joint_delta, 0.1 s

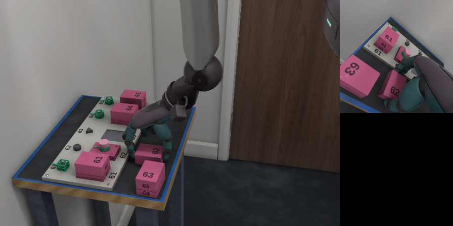R joints -9 77 2 108 10 -42 -1, 482 77 18, 0 0 -100, 100 1 0, 56, tips 15 10 124, 24 81 125, 6 81 125, -10 43 56, -22 41 51. Torso joints 887. Base. Camera 260 761 572, 21 -82 -53, -97 -24 -1

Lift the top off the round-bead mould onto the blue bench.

R500509500493500498500485t501511499i500494499m500494498r500500500l501500500
